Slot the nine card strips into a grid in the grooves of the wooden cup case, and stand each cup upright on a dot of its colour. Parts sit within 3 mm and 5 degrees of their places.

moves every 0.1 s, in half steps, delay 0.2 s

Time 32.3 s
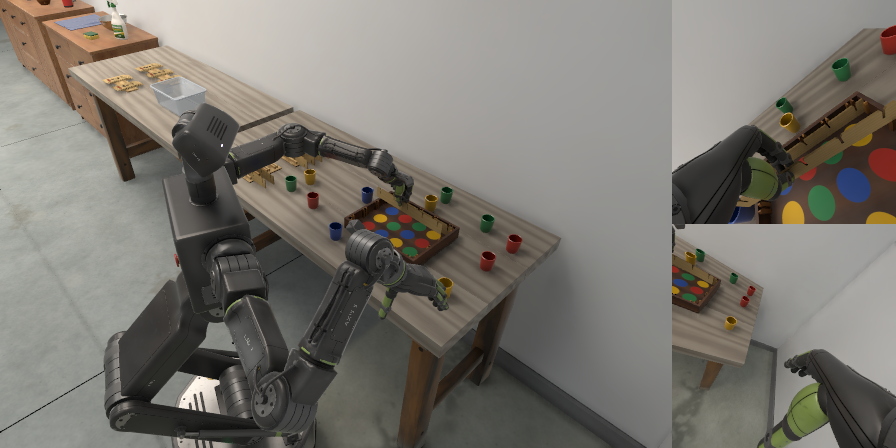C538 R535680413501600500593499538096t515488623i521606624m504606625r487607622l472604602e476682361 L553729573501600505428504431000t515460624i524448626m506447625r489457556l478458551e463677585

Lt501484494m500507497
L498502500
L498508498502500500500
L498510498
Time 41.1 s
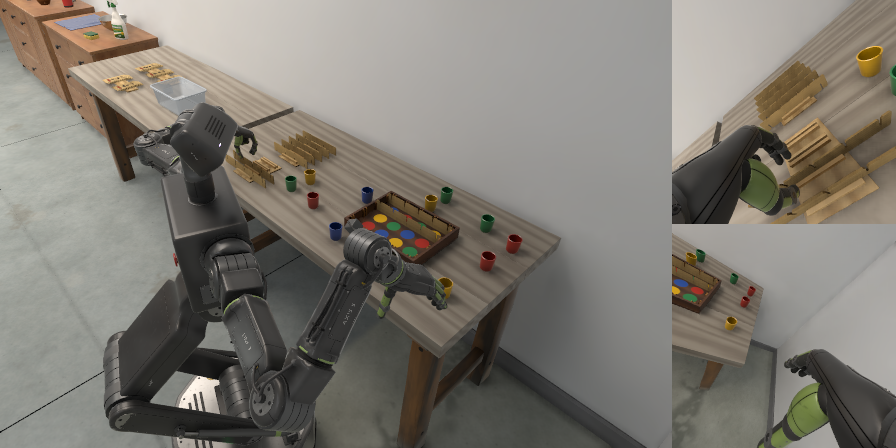C538 R535680413501600500593499538096t515488623i521606624m504606625r487607622l472604602e476682361 L407736667500600500426500433033t515478624i524430626m506430626r490460566l479461559e346688590

L502532496t500496500i500506500m500506500
L502528498t500496500i500506500m500506500
L502520500t500496500i500506500m500506500
L502510500t500496500i500506500m500506500
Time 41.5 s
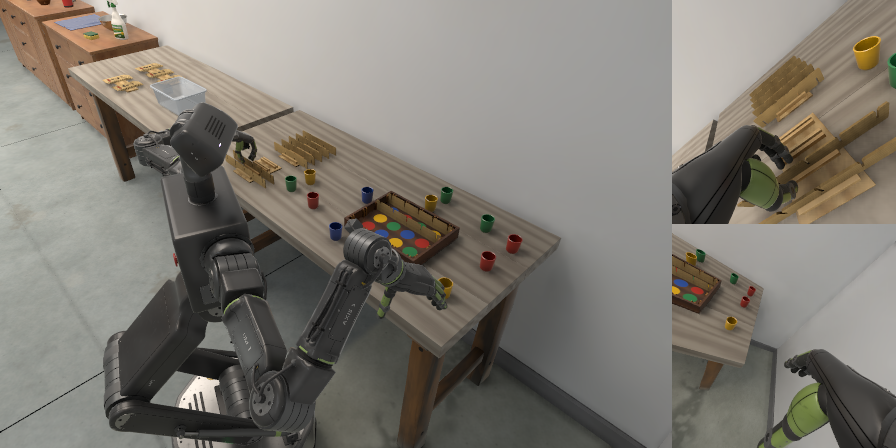C538 R535680413501600500593499538096t515488623i521606624m504606625r487607622l472604602e476682361 L407742666500600500426500433019t515472624i524437626m506438626r490460566l479461559e346689590

Lt500496500i500506500m500506500
Lt500496500i500506500m500506500
Lt500495500i500506500m500506500
Lt500495500i500505499m500505499
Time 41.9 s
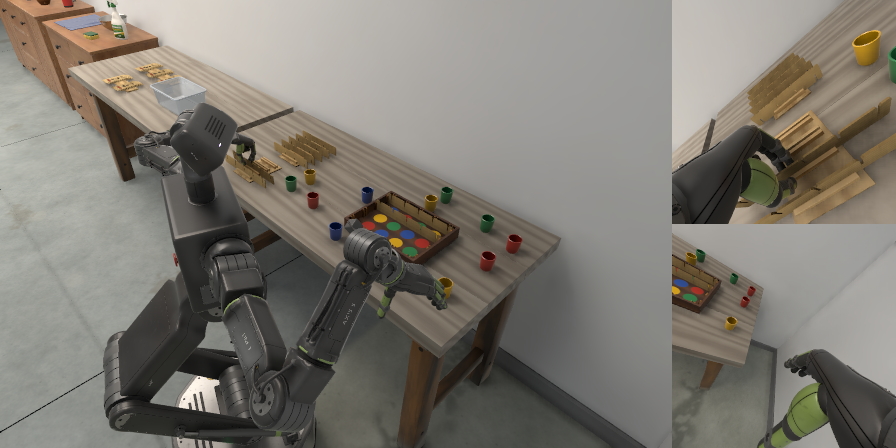C538 R535680413501600500593499538096t515488623i521606624m504606625r487607622l472604602e476682361 L407744667500600500426500433008t515467624i524444626m506445626r490460566l479461559e346689590

Lt500495500i499502499m500501499
Lt500495500i499501499
Lt500498499i499503499m500503498
L500498498t501492497i499506498m499507497r500500498l500500499
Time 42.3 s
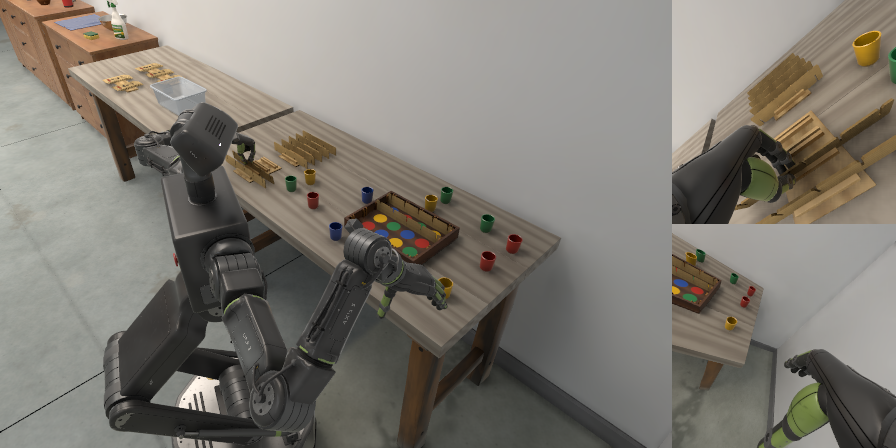C538 R535680413501600500593499538096t515488623i521606624m504606625r487607622l472604602e476682361 L407744667500600500426500433001t515463625i524446626m507446626r490460566l479461559e346689590

Lt501487495i498510497m499510496r500500497l500500497
Lt502484494i497510496m499511495l501500497
Lm499510495r500500497
Lr500500497l501499498
